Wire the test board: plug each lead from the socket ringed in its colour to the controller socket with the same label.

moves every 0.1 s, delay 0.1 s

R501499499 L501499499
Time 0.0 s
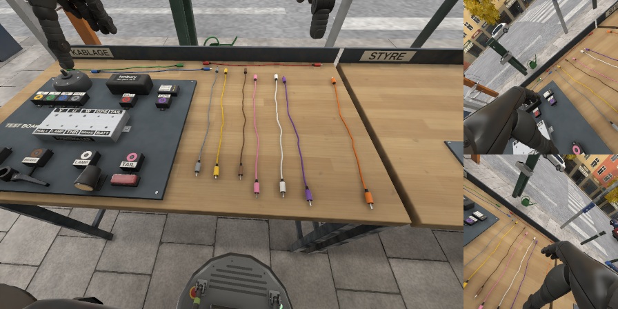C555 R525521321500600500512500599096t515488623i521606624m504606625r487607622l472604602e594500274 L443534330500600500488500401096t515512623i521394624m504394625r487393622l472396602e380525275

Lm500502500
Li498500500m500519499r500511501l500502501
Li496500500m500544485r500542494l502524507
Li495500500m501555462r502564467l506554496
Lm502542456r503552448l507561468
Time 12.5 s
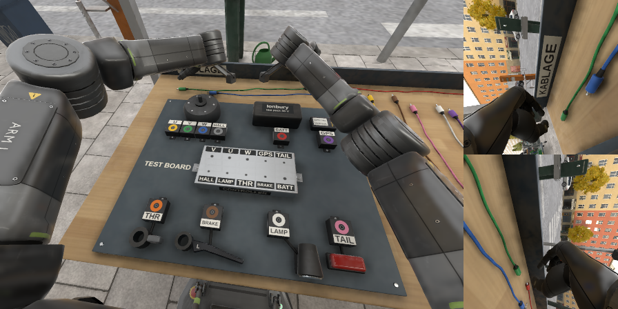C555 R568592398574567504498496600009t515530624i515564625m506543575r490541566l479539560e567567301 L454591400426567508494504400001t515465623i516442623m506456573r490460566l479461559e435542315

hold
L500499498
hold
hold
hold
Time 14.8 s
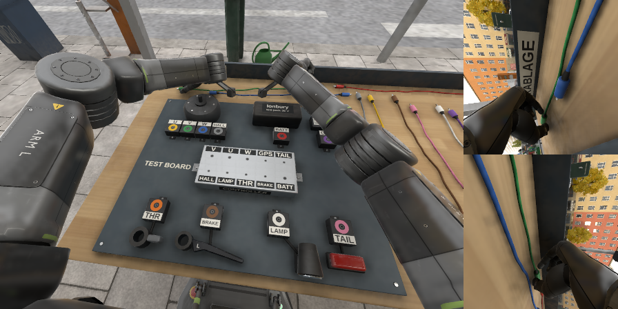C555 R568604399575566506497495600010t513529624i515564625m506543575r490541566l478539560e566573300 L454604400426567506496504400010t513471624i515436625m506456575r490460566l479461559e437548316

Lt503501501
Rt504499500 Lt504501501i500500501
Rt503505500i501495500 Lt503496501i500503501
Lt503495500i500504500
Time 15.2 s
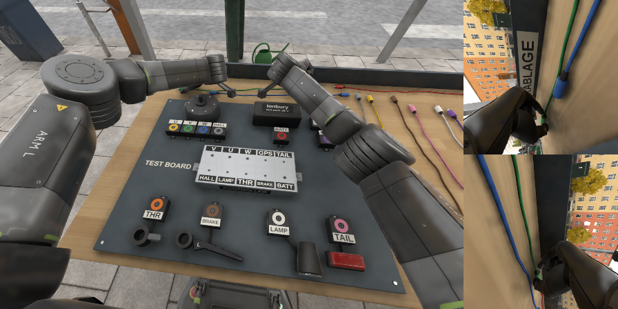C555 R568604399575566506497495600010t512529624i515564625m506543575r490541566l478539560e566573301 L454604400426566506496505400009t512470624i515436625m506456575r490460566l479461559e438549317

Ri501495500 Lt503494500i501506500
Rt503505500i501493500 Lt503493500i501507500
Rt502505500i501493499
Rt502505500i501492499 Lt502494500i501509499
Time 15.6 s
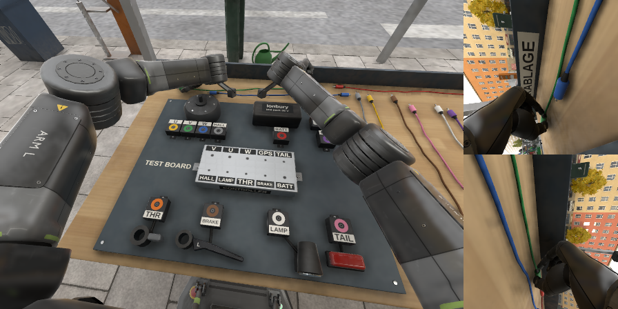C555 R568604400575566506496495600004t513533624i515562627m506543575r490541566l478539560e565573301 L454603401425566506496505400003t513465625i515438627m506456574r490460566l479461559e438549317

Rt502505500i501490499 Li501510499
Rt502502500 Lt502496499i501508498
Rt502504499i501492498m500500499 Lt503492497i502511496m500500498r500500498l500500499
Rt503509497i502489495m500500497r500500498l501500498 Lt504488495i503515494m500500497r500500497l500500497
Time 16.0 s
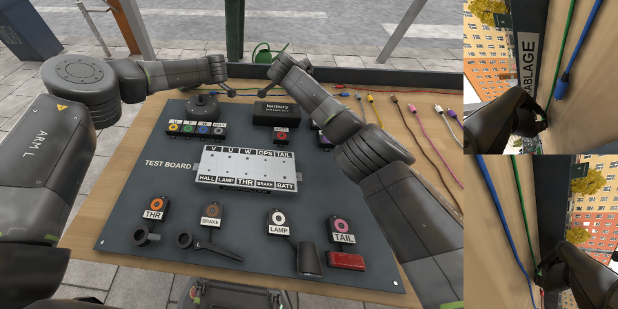C555 R568604400575566506496494600001t513536625i515559627m506543575r490541566l478539560e565573301 L454603401425566507496506400001t512464625i515441627m506456574r490460566l479461559e438549317

Rt504513495i503486494r500500497 Lt504486495i503515494m500500497
Rm500500497l501500497 Lt502487496i503517494m500500497r500500497
R502504498t502513496i503482494m500500497r500500497l501500497 L499504498m500500497r500500497l501499498
R501500497t502512497m500500497r500500497 L499501498m500500497l501499498
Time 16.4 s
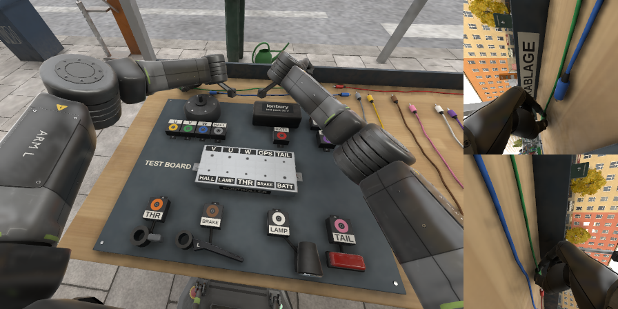C555 R568604400575566507496494600000t514538624i515560627m506544571r490540564l479539557e566573301 L454603401425566507496506400000t514462624i515440627m506456571r490460563l479460556e438549317

R501496497 L500496497m500500497r500500497l501499498
R500490498m500500497r500500497l500500498 L501490497m500500497l500500498
R499487498 L501488497m500500497r500499497l500500498
Rt502511497i502489496m500500497r500501497l500500498 Lt502490497i502513496m500500497l500500498
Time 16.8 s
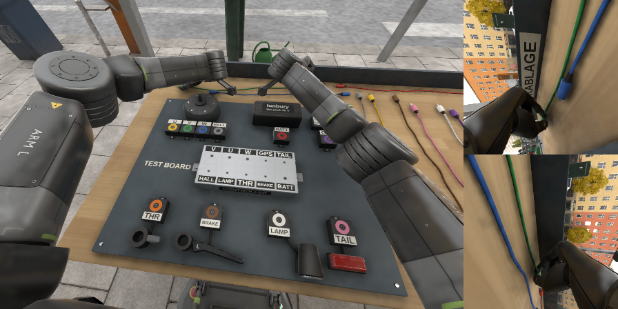C555 R568601398575566505497496600000t514536625i516558626m506544568r490540560l479539555e566573300 L454601399426567506496504400000t513463625i516441627m507456567r490460560l479459553e437547316

Rt501508498i501492498m500500497l500501498 L500496498t501493498i501509497l500499499
Rm500501498l500501499 Lm500500499r500499499
Rt501509498m500501500r500501500l500501500 Lm500500501r500499500l500500501
Rm500500501 Lr500499501
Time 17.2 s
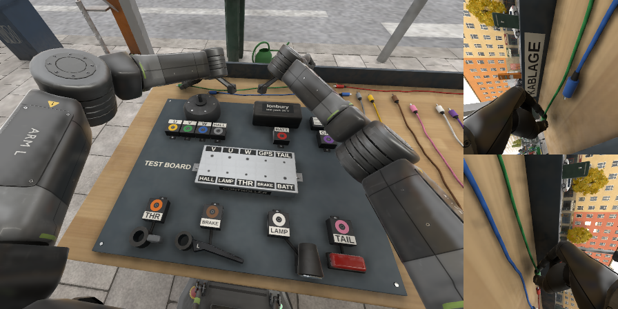C555 R568600398575566505497496600001t514535625i516558627m506544565r490541558l479540553e566572300 L454600399426567506496504400001t513464625i516441626m507456565r490459558l478459552e437546316

hold
hold
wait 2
R500489498499502502500t502511496i502489496 L501489500499498498500t502489497i502511497
R500477498499504504500m500500499 L501477500498496496500m500500499r500500499
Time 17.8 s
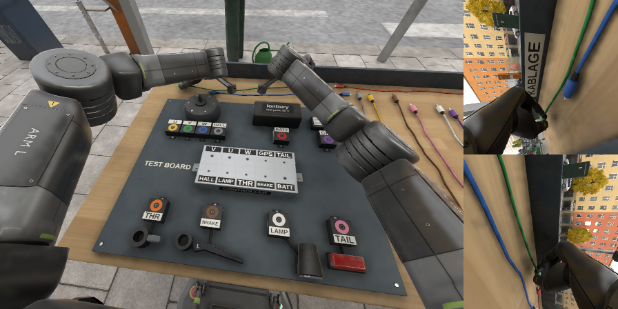C555 R568600398574567505497496600001t514535625i516559627m506544566r490542559l479540553e566572300 L454600399426567505497504400001t513464625i516441626m507456566r490458559l478459553e437546316

R499465497499506507500t502512496i502488496r499501499l500501499 L502465498498494493500l500500499
R499462494498507510500i502489497m500500498 L502462495498493490500e503483499
R498459489499509514500r500501498 L502459492499492487500e498479497
R499460483500510517500 L502460487500491483500e489480495
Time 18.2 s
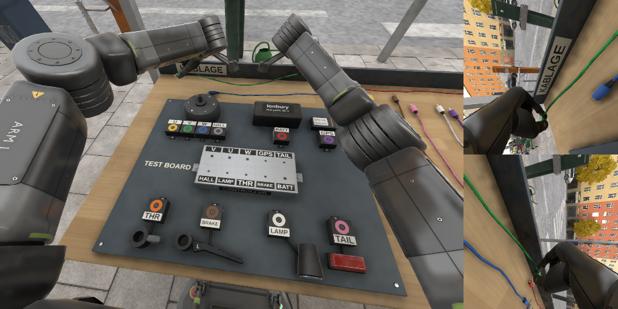C555 R567587397566575497506498600001t514536625i516558627m506544565r490542558l478541552e564564302 L456587398434575497506501400000t514464625i516441627m507456565r490458558l478459552e438541315

R500461477502512521500 L503461481501490480500m500499499r499499499e480480492
R499464472503512523500i501488496m500501499 L503463476502491478500
R499465467505512524500t502514496i502486495l500500499e526499496 L504466472504491476500t502488496i502512496l500499499
R498467463506512524500t502516495i502484494e529504493 L505467468505492475500t502486496i502514495m500500499r500500499
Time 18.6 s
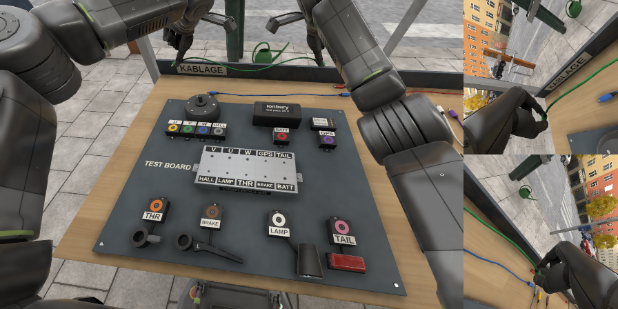C555 R565572387540591491522500597001t514536625i516558627m506545564r490543557l478541552e569558302 L458572391459591492518500402001t514464625i516441627m507455564r490457557l478459552e429532313

R496469459507511524500t502518494i502483494e532506491 L507468465505494475500t502485495i502516494
R493471456508509525500t503519493i503481493e529510490 L509470462506496475500t502483494i502517494m500500499
R491474454509507525500t503521492i504480492 L511474460506498474500t502481493i503518493
R488477452509505525500e521521489 L514476458506500474500t503479492i504520492
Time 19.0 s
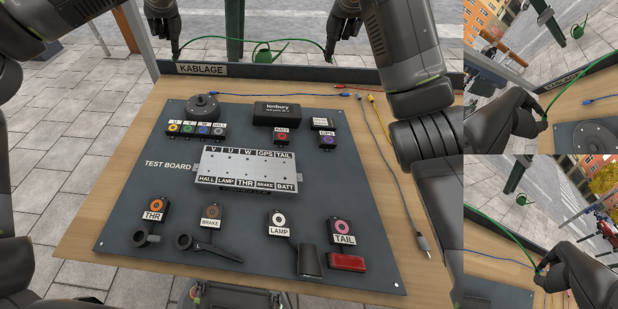C555 R562560371506600499536499593000t513536625i516558627m506545563r490543556l478541551e582561299 L462560377494600499526501403000t514464625i516442626m507455563r490457556l478458551e412529306

R484481452509502525500t503519493i502479492r499500499e525518486 L518480457506502474500
R481484453509499525500e526517484 L523483456505505474500t503481493
R477486456509495525500t507518494e525516483 L528487457504509474500
R472490460508492524500e524515483 L531490459504512475500t507482494
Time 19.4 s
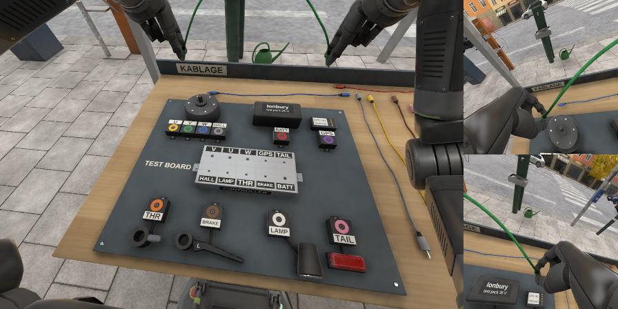C555 R554552353471595513538499593000t510538624i520557627m506545563r490543556l478541551e592569294 L472552360530595507522500402000t510462624i521443626m507455563r490457556l478458551e397532298

R469493466507490522500t509519494m500500499e522513483 L533493464503513477500
R468495470505489520500e519513484 L534495467501514479500t509482494i498520492r500499499
R472497475504489517500e513512486 L530497473500513482500
R477498480503490514500e506514490 L524498478500511486500t510481494
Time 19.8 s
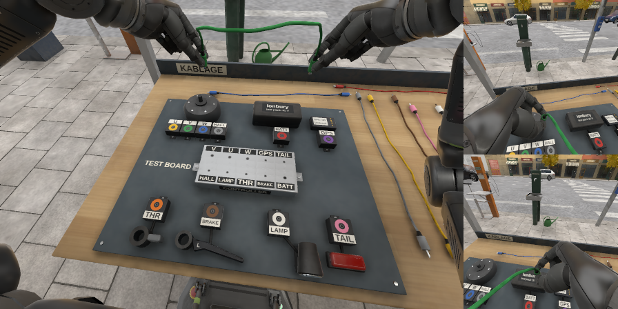C555 R540549340444581515525499597000t512537624i519558627m506545562r489543556l478541551e601574287 L486549346559581502504500400000t511463624i516442626m507455563r490457556l478458551e390538293

R486498488501494509500t509519493e501510495 L514498487500507492500
Rt509514495i499485494r500501500 Lt504485495i503515495
Rt507510497i498489496 Lt501490497i502510497
Rt506510497m500500501 Lt499489497
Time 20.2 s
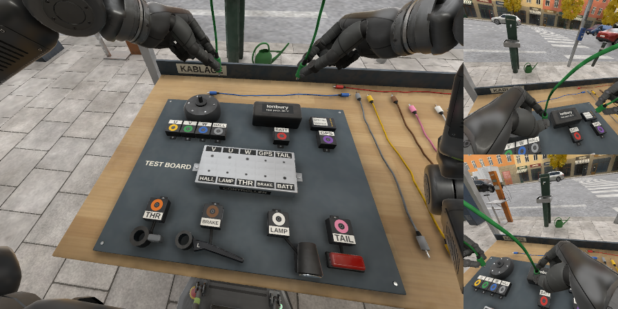C555 R535549336434575512518500598000t515536625i518558627m506545562r490543556l478541551e603578285 L491548341566575497496500400000t518464625i516442627m507455563r490457556l478458551e388542293

Rt502511496i500489496 Lr500501500
Lt499489496
Rt499511497
R500500500
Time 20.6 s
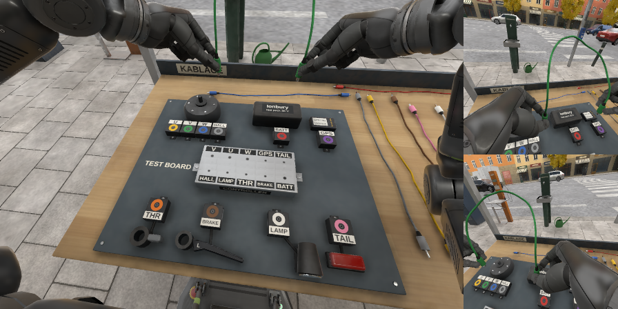C555 R535549336434574512518500598001t518536625i516558626m506545563r490543556l478541551e603578285 L491548341566575497496500400001t516464625i516441627m507455563r490457556l478458551e388542293

hold
Rt499512496r500499501
hold
hold
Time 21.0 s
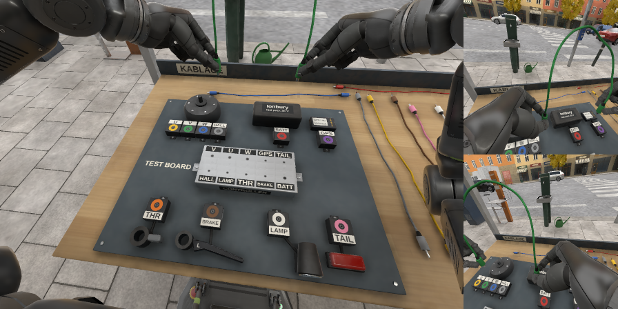C555 R535549336434574512518500598001t517536625i516558626m506545563r490543556l478541551e603578285 L491548342566575497496500400001t516464625i516441627m507455563r490457556l478458551e388542293

Rt498511497i502489497
hold
hold
hold
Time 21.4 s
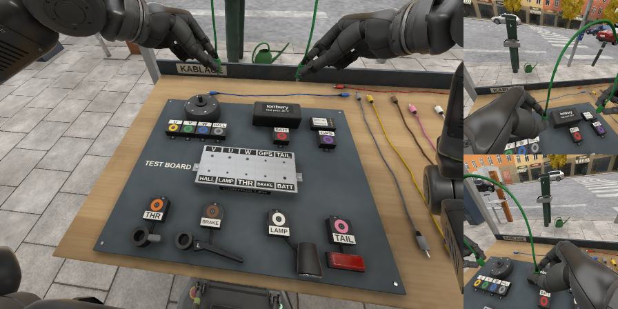C555 R535549336434575512518500598001t515536625i516559627m506545563r490542557l478541551e603578285 L491548341566575497496500400001t516464625i516441627m507455563r490457556l478458551e388542293

hold
hold
Lt499489497
hold
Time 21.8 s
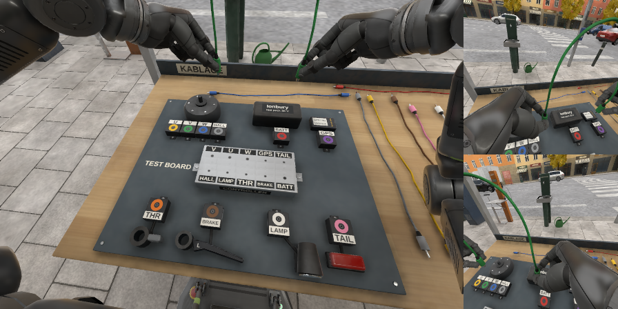C555 R535549336434575512518500598001t514536625i516559627m506545563r490542557l478541551e603578285 L491548341566575497496500400001t516464625i516441627m507455563r490457556l478458551e388542293

hold
hold
hold
hold
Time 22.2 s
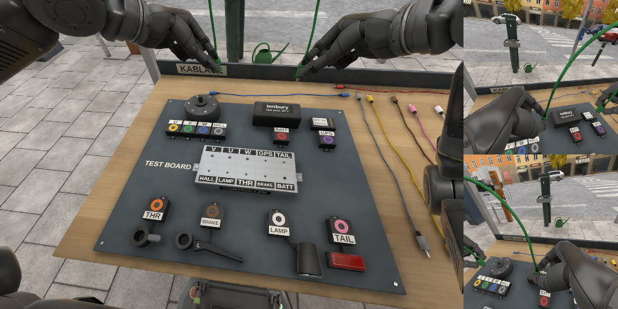C555 R535549336434575512518500598001t514536625i516559627m506545563r490542557l478541551e603578285 L491548341566575497496500400001t513464625i516441627m507455563r490457556l478458551e388542293

hold
hold
R498500498 L499500499
R488505494501502500500 L488504499500502499500
R476511488501505499500t501510497m500499501l501500501 L474509500500505499500t502490497m500500501r500500501
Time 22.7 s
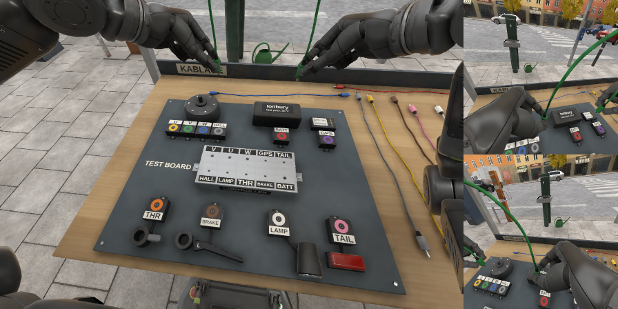C555 R535549336434574512518500598001t514536625i516559627m506545563r490542557l478541551e602578285 L491549342566575497496500400001t513464625i516441627m507455563r490457556l478458551e388542293

R463517483500507499500e492498507 L460513500500507500500i501510497l501501501
R456520481500509499500i501490497r500500501e489493511 L453516500500508500500m500501502
R452524479500510498500m500500501e487484515 L448519500500509500500r500500501
R450524478500510498500l500500501e483472519 L446520501500509500500
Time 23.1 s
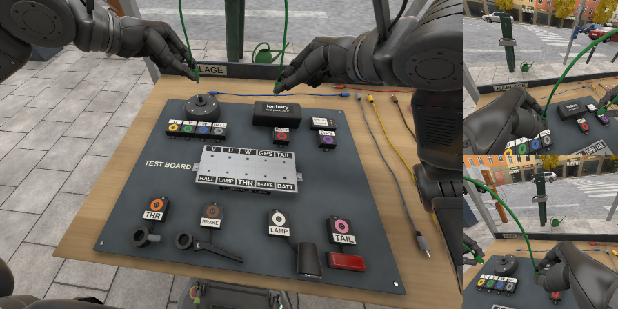C555 R522556331437575519528499596000t514536625i516559627m506544564r490542557l478541552e599577288 L477554341566574491487500401001t514464625i516441627m507455564r490457557l478459552e379547282

R449525477500510498500i502489497e477461523 L445521501500509500500l500500501
R450527477500510499500t501511496i502488496e468458525 L448522501500509500500
R455528479499509499500t501513496i502486496m500500499r500500499l500500499e463461522 L455524501501508500500
R462528483499508499500t501514495i502485495e463466518 L464524500501507500500
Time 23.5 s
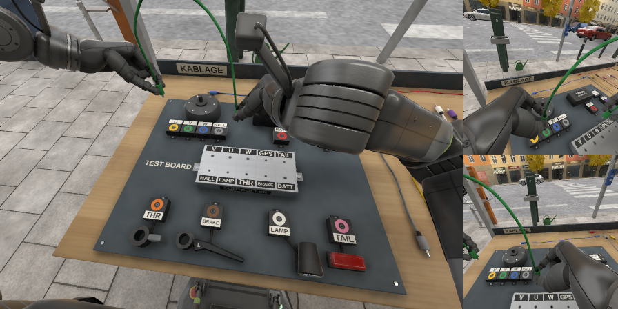C555 R501566322442577528541498591000t514536625i516559627m506544565r490542558l478541553e589564297 L455563342565574483475499403000t514464625i516441627m507456565r490458558l478459553e371552267

R473528487499506499500t501515495i503485495m500501498r500501498e469473511 L477524499500505501500
R483528491500504499500t501517494i503483494e477488507 L487522499500503501500i501509497
R492525495500502500500t502516495e487502503 L495513499t501491497
R498520498t502514496i502486495e495510501 Lm500500501
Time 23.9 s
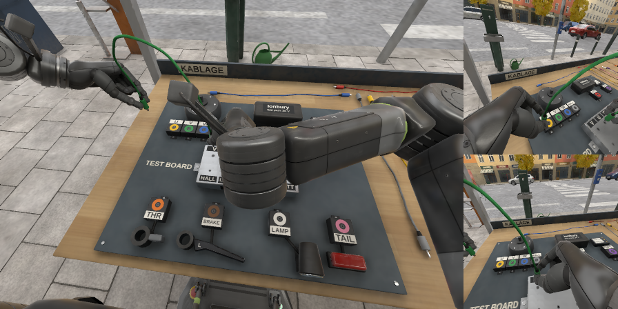C555 R489579317446578533549498587000t513536625i516558627m506545563r490543556l478541551e577553302 L443573342564574478468500405000t514464625i516441627m507456565r490457558l478459553e369553262

R500511499t502510497i501490497e499507500 Lr500501501
Rt502509497i501491497m500499501r500499501
R500499498t502510497m500499502l501500501 L501498499
Rr500499502
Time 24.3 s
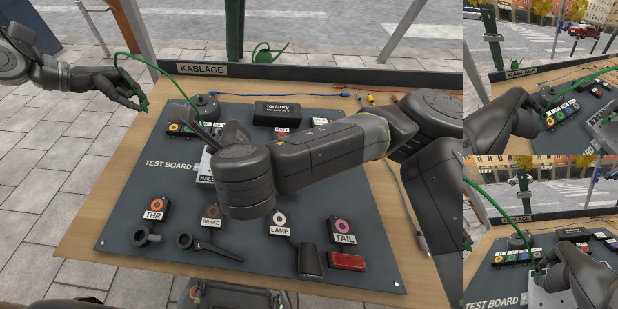C555 R488584317446578533550498587001t513536625i516558627m506545563r490543556l478541551e575556302 L443574342564574478468500405001t514464625i516441626m507456566r490458559l478459553e368553261

Rm500500502l501500501
hold
R502499499
L502498499
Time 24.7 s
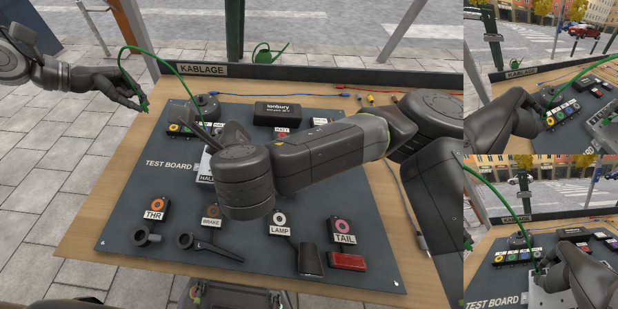C555 R488584316446578533550498587001t513536625i516558627m507544565r490542558l478541552e575556302 L443575342564574478468500405001t514464625i516441626m507456566r490458559l478459553e369553261

R502498499
hold
hold
L501499499
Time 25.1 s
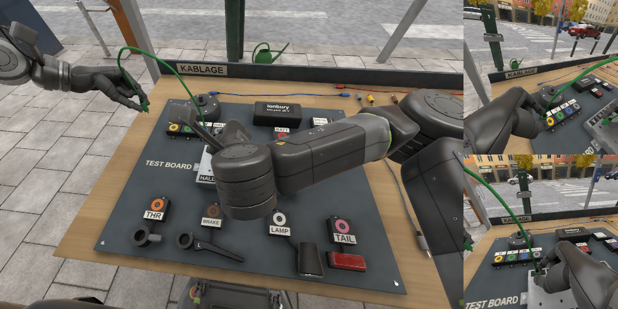C555 R488584316446578533549498587001t513536625i516558627m507545566r490542558l479541553e576556302 L443574342564574478468500405001t514464625i516441626m507456566r490458559l478459553e369553261

hold
R501501499
R500505498
R500507497
R500507497
R501506498
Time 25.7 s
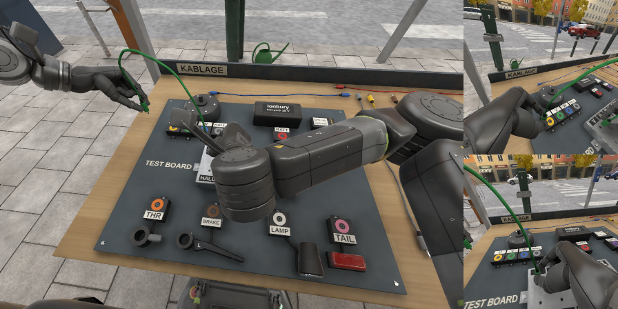C555 R488586316446578533550498587001t513536625i516558627m507545566r490542558l479541553e575557302 L443575342564574478468500405001t514464625i516441626m507456566r490458559l478459553e369553261

R501506499
R501505500
R501503499
Rt502511497
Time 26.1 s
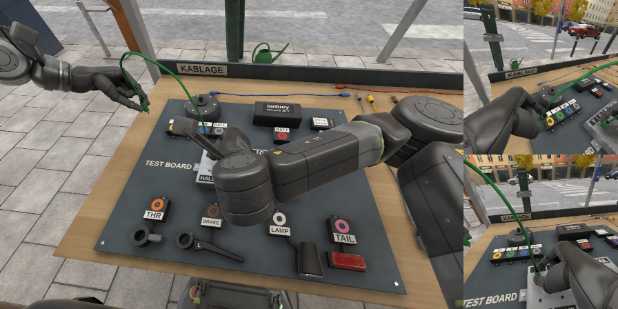C555 R488589316446577533549498587001t514536625i516558626m507545566r490542558l479541553e576559302 L443575342564574478468500405001t514464625i516441626m507456566r490458559l478459553e369553261

Rt502513496i502489497m500500499r500500499
Rt502514496i502487496m500500498l500500499
Rt502515495i502486495r500501498
Rt502516495i502484495m500500498
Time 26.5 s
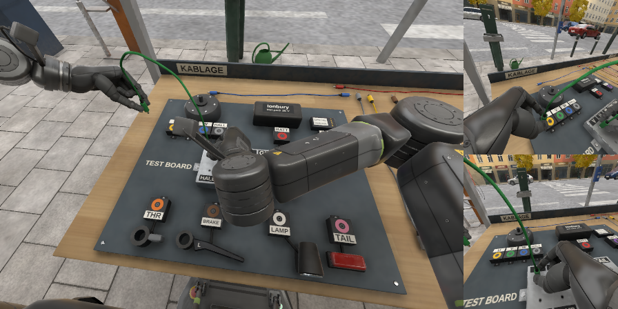C555 R488589316446577533550498587000t514536625i516559627m507545565r490542558l478541552e576559302 L443575342564574478468500405001t514464625i516441626m507456566r490458559l478459553e369553261

Ri502484494l500501499
hold
Rt502517494i503483494
R501502499499500500500t502523491i504478491
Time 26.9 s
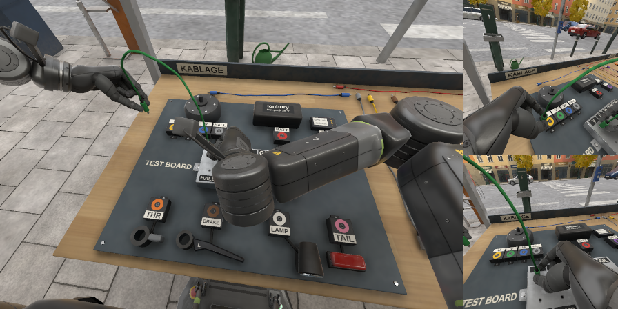C555 R488589316446577533550498587000t514536625i516558626m507545563r490543556l478542551e576559302 L443575342564574478468500405001t514464625i516441626m507456566r490458559l478459553e369553261

R502503499499499501500
R502504499499499501500t502523491i503477491
R502505499
R501506499
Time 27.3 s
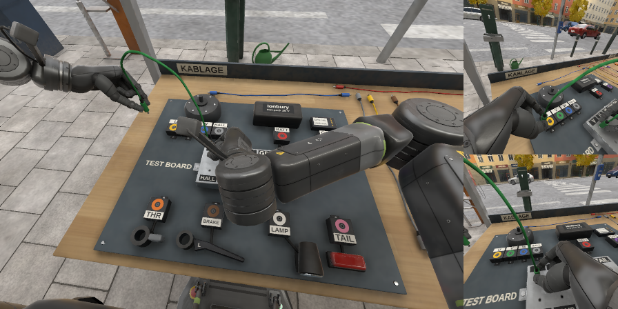C555 R488589316445577532549499587000t514537625i518558627m507545563r490543556l478542551e577560301 L443575342564574478468500405001t514464625i516441626m507456566r490458559l478459553e369553262

R501506499
hold
hold
Rt501520492i502479492
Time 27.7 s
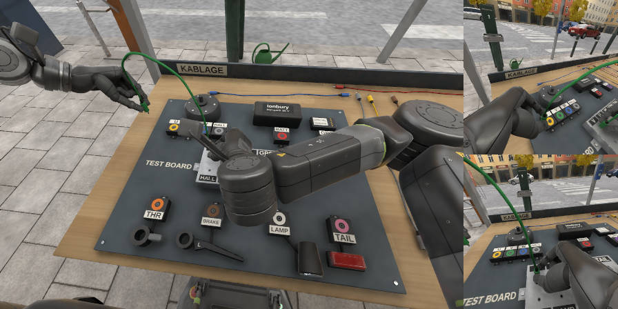C555 R489590316444577532549499587000t515537625i517558627m507545563r490543556l478542551e577560301 L443575342564574478468500405001t514464625i516441626m507456566r490458559l478459553e369553262

Rt501509497i501490497
Rt500499500i501500500
R500505499t500499500i501501500
Rt499498500i500501500
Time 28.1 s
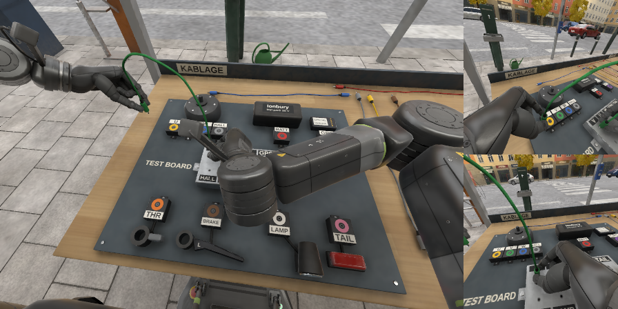C555 R489590316445577532549499587001t515536625i517559627m507545563r490543556l478542551e577560301 L443575342564574478468500405001t514464625i516441626m507456566r490458559l478459553e369553262

Rt500498500i500502500
Rt500497500i500503500
Rt500495500i499505499m500501503r500499502l501498502
Rt500497500i499503499m500499504r500498506l500499503
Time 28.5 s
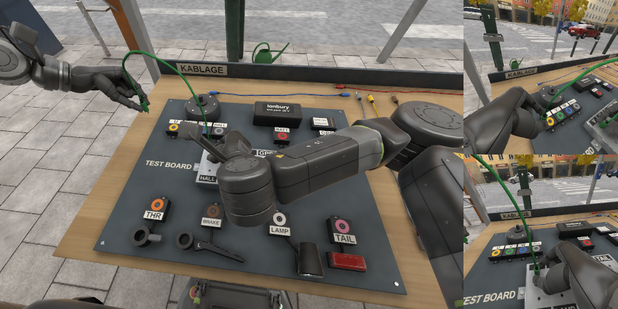C555 R489591316445577531549499587005t515533625i517562627m507545563r490543556l478542551e577561301 L443575342564574478468500405001t514464625i516441626m507456566r490458559l478459553e369553261

Ri499501499m500499508r500499505l501498506
Rt500501499i499498499m500500505r500499503l500499503
R500497500497500495500t500499500i499501500m500501504r500500502
R499494501493500488500t500498500i499501500m500500502r500500502l500500502e485482505
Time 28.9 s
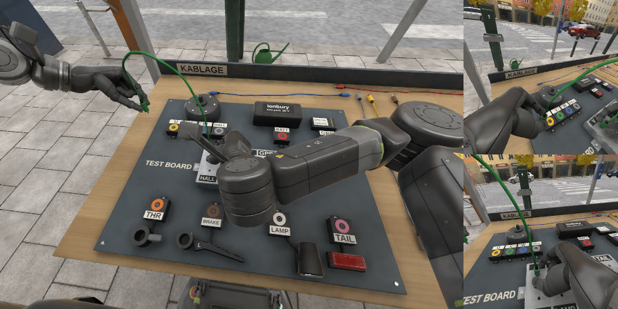C555 R488591316445577531549499587008t515530625i516564626m507544570r490541562l478540556e577561301 L443575342564574478468500405001t514464625i516441626m507456566r490458559l478459553e369553261

R497492502490500483500m500500502r500500502e477467506
R496492502489500481500m499500502r500500502e476456505
R497493501489499481500r500500502l500500502e476452502
R498493501489499482500m500500502e475452498
